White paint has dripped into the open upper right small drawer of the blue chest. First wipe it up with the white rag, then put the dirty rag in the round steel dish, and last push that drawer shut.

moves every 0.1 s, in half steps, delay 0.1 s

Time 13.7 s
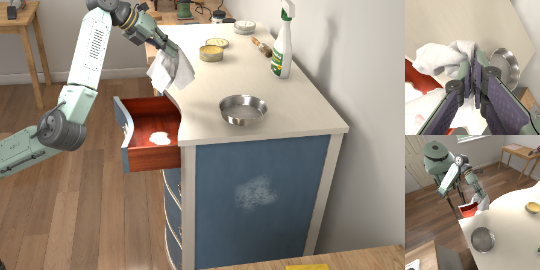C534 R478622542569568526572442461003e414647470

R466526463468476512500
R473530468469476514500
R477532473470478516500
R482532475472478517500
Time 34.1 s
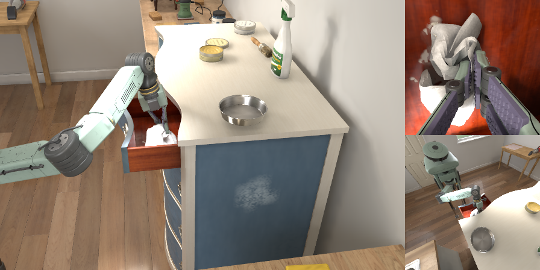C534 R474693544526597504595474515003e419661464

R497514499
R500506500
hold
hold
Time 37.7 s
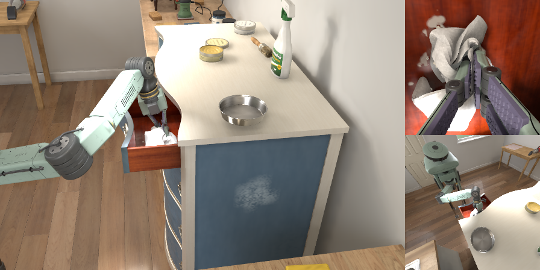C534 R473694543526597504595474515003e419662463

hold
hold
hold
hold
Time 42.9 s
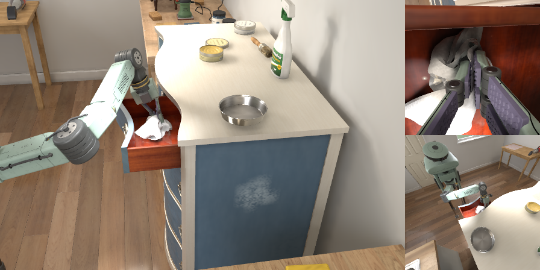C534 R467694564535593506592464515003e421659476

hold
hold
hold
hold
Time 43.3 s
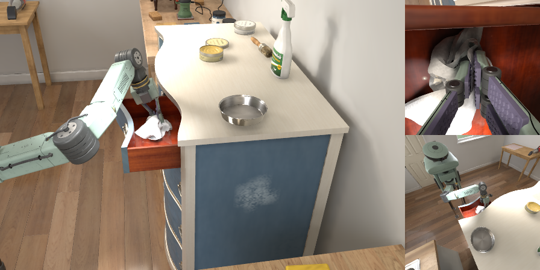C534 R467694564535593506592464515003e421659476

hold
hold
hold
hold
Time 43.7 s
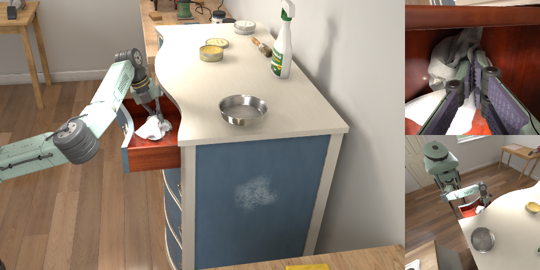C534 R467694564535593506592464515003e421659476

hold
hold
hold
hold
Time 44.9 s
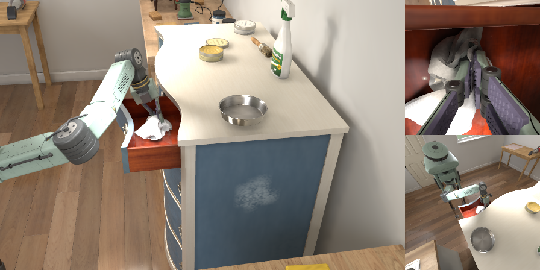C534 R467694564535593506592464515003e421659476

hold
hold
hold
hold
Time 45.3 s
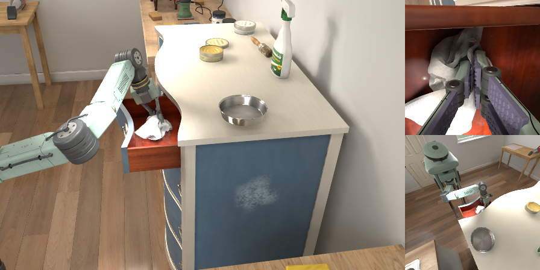C534 R467694564535593506592464515003e421659476

hold
hold
hold
hold
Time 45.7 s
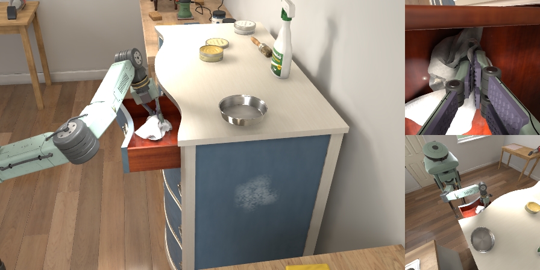C534 R467694564535593506592464515003e421659476

hold
hold
hold
R500502500
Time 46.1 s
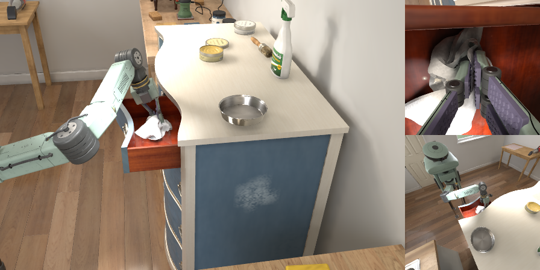C534 R467694564535593506592464515003e421659476

R501502493499500503500
R504502485
R506502478498500505500
R506502473499500507500
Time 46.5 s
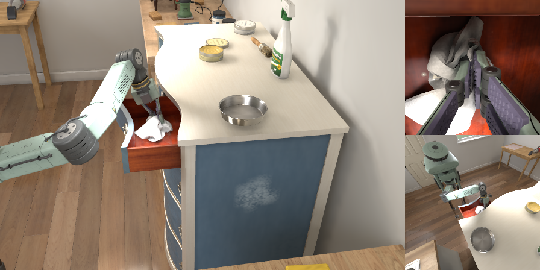C534 R468694562534594505593466515003e421659475

R508502473499500507500
R508502473498500505500
R506502473498500505500
R508502473499500507500
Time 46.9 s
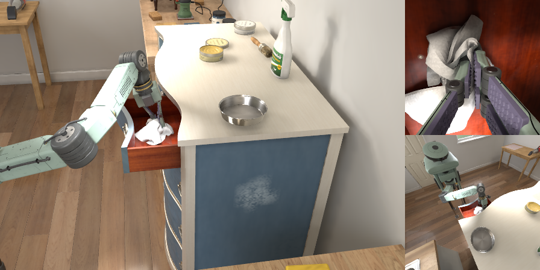C534 R469694556529595505594470515003e421660472

R508502473
R508502474500500504500
R508502473
R508502473497500503500
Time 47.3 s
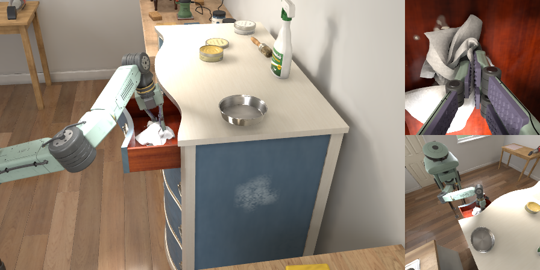C534 R470694551526596505595473516003e420661468

R508502474497500503500
R508502474
R509502472499500503500
R508502473
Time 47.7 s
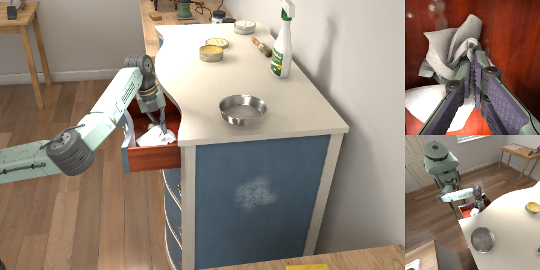C534 R472694546525597504595475516003e420661465

R508502474499500503500
R508502474
R509502472499500503500
R508502473
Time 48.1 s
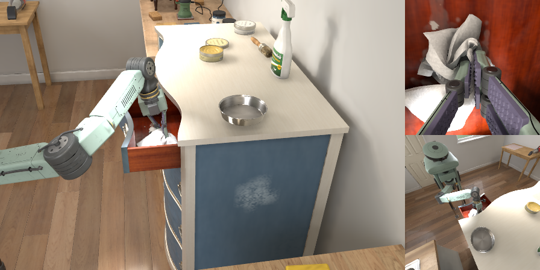C534 R473694541523597504596476516003e419662462

R508502473501500502500
R506502473
R506502473
R505502472499500503500
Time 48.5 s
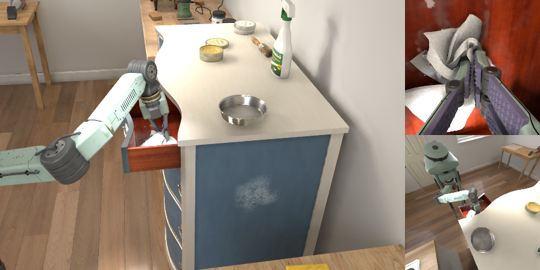C534 R474694536523597504596477516003e418662458

R505502472
R505502472
R505502472
R506502473
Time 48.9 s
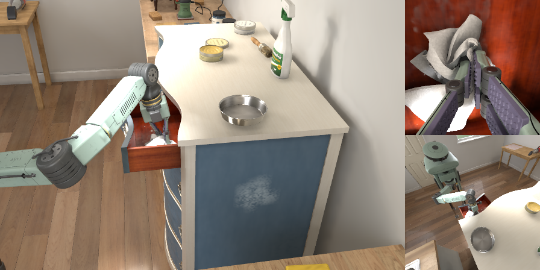C534 R475694530522597504596478516003e416663455

R505502476
R504502479
R502502486498500501500
R502502490
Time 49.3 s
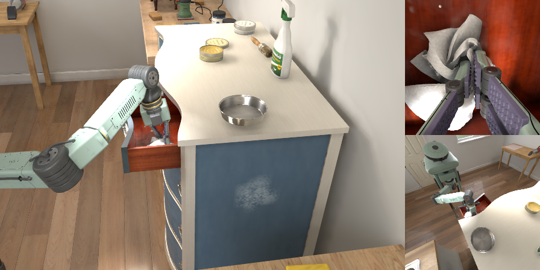C534 R476694526522598504596478516003e415663452

hold
R501502497
hold
hold
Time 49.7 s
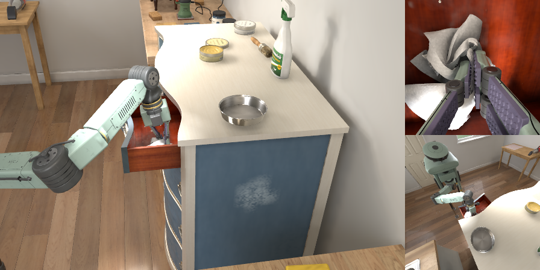C534 R476694526522598504596478516003e415663452

hold
hold
hold
hold
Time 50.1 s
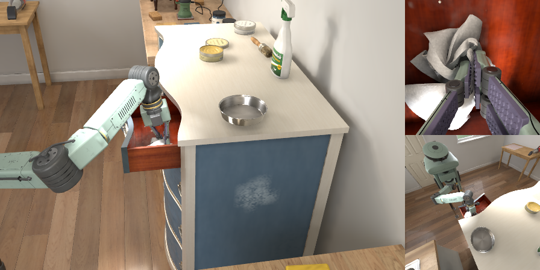C534 R476694526522598504596478516003e415663452

hold
hold
hold
hold
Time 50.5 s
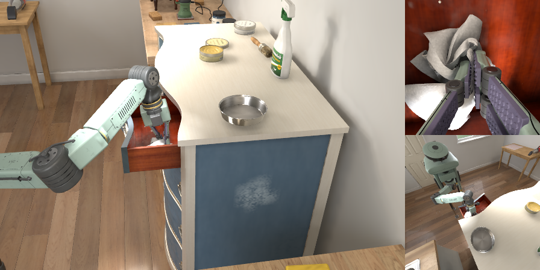C534 R476694526522598504596478516003e415663452

hold
hold
hold
hold
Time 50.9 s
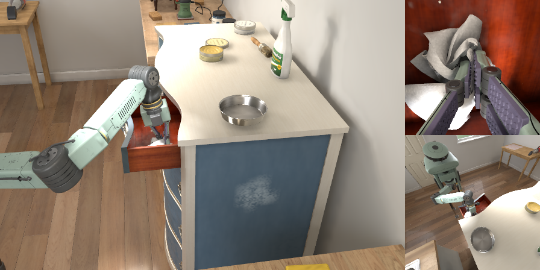C534 R476694526522598504596478516003e415663452

hold
hold
hold
hold
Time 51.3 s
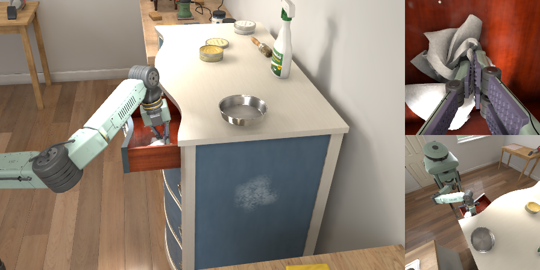C534 R476694526522598504596478516003e415663452

hold
hold
hold
R498502501499500503500
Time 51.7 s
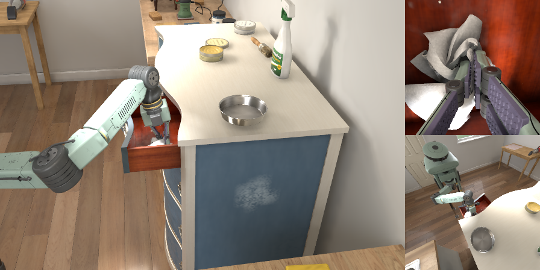C534 R476694526522598504596478516003e415663452

R494502507
R490502513498500505500
R486502517499500507500
R484502523500500509500
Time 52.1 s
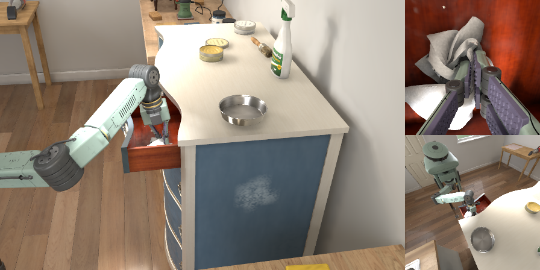C534 R474694528519598503597481516003e416662454

R482502523500500509500
R482502523500500509500
R482502523499500507500
R484502523499500507500
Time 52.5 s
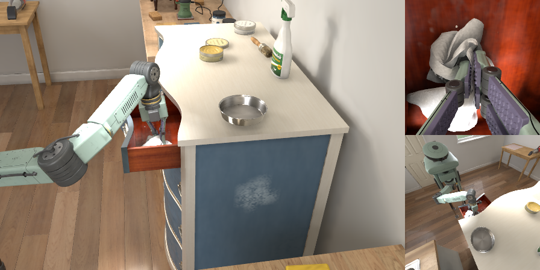C534 R471694532513599502598486516003e418662458

R484502523499500507500e509506520
R485504524
R485504526500500504500
R485502526500500504500
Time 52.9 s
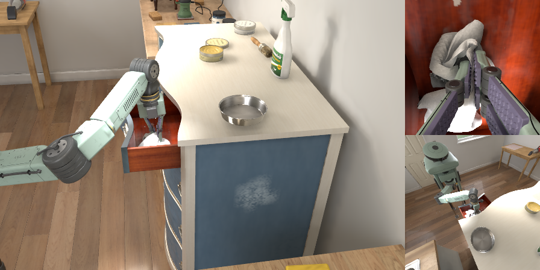C534 R468695537510599501598490516003e419662462

R487502525
R487502525
R487502525499498503500
R488502527
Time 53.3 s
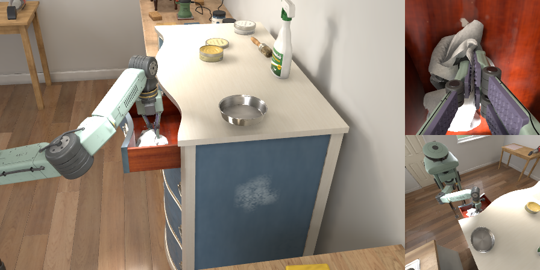C534 R465694542508600501598491516003e420662465

R490502526501500502500
R490502526
R490502526
R492502527502500499500
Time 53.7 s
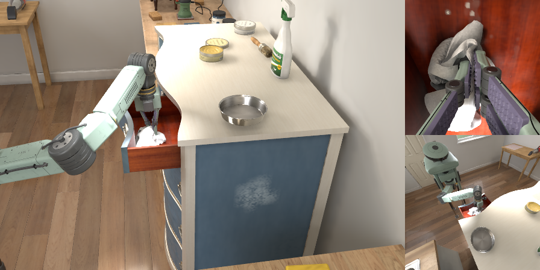C534 R463694547508600501598492516003e421661469

R493502529
R492502527501500497500
R492502527
R492502527501500497500
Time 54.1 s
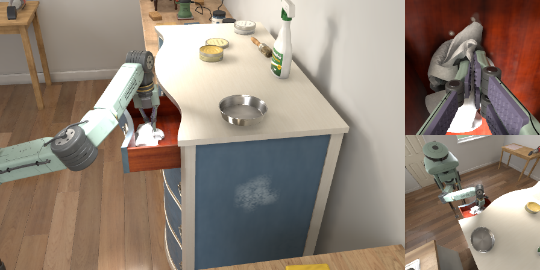C534 R462694551509600501598491516003e421661471

R495502528501500497500
R495502528501500497500
R495502528500500496500
R495502528502498495500
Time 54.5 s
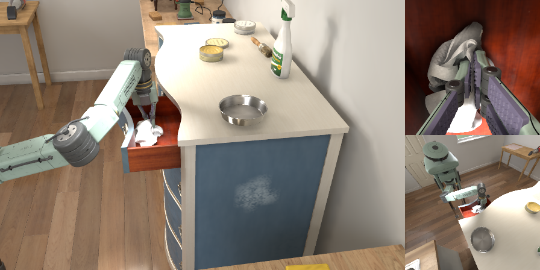C534 R460695557512599501598488516003e422660476

R495502528
R495502528501500497500
R495502528500500496500
R494502522
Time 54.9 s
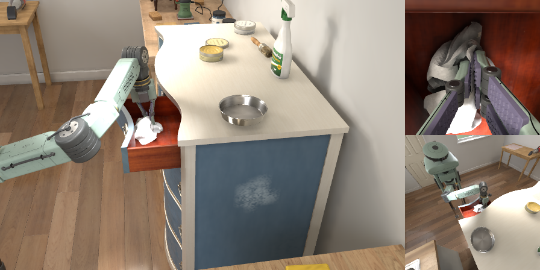C534 R460695562515599502598485516003e422660479

R497502517501500497500
hold
hold
hold
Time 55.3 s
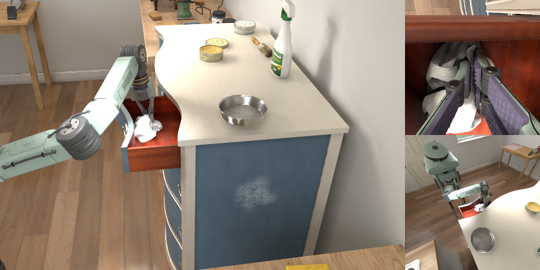C534 R459695564516599502597484516003e422659481

hold
hold
hold
hold
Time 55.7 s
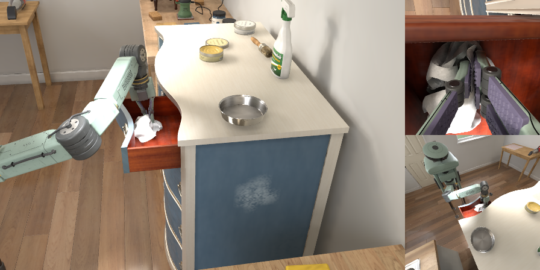C534 R459695564516599502597484516003e422659481

hold
hold
hold
hold
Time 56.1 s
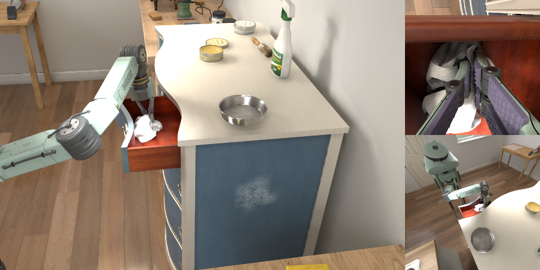C534 R459695564516599502597484516003e422659481

hold
hold
hold
hold
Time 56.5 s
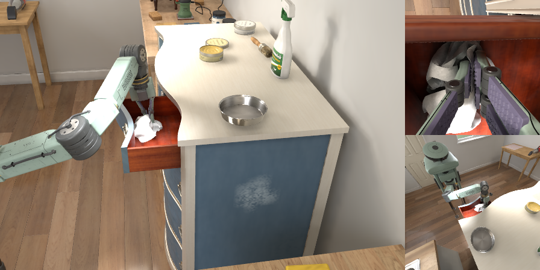C534 R459695564516599502597484516003e422659481

hold
hold
hold
hold
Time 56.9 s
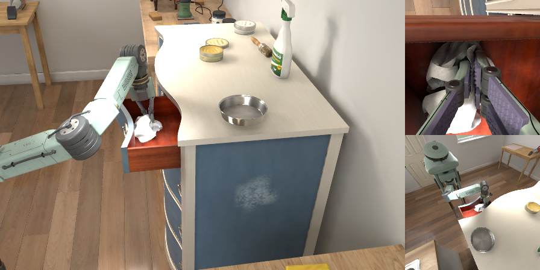C534 R459695564516599502597484516003e422659481

hold
hold
hold
hold
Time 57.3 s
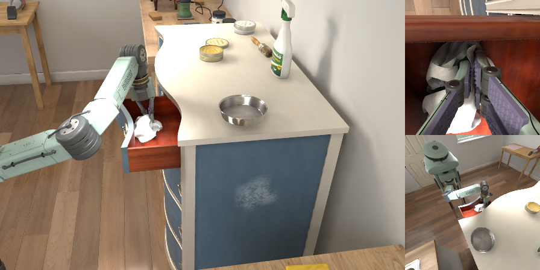C534 R459695564516599502597484516003e422659481

hold
hold
hold
hold
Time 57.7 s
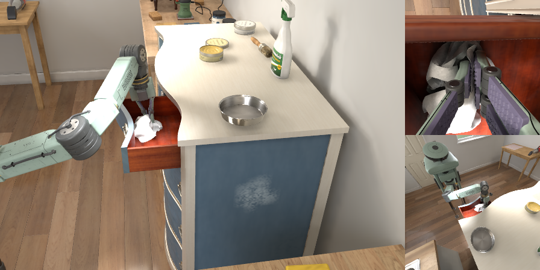C534 R459695564516599502597484516003e422659481

hold
hold
hold
hold
